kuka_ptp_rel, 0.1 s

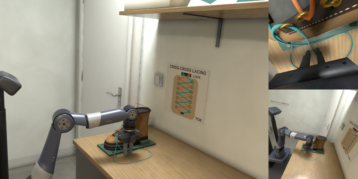R joints 15 26 55 0 99 -104, 513 -116 19, 0 1 -100, 100 -1 0, 22. Torso joints 172. Base. Camera -205 -1167 642, 56 80 -21, 83 -56 6

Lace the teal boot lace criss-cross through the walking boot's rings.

PTP_REL {A1 -0.16, A2 -0.05, A3 0.42, A4 0.01, A5 -0.36, A6 -0.35}
GRIP(17.3)
